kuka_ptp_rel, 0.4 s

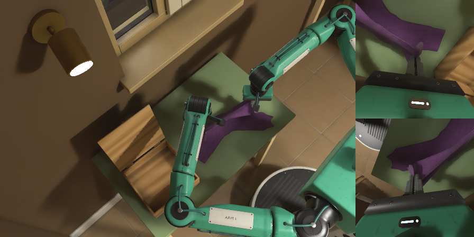R joints 104 28 -98 111 101 -84 131, 497 -59 100, -1 1 -100, 76 65 0, 4. L joints 92 39 -86 99 93 -95 68, 595 174 98, -1 0 -100, -14 99 0, 4. Torso joints 501. Camera 231 566 1422, 32 -25 -91, -73 -68 -7

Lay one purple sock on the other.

R: PTP_REL {A1 -0.69, A2 -0.11, A3 -0.48, A4 2.25, A5 -1.33, A6 1.06, A7 2.37}
R: GRIP(4.9)
L: PTP_REL {A1 -0.84, A2 1.69, A3 -0.20, A4 3.04, A5 -0.78, A6 0.73, A7 1.26}
L: GRIP(5.9)
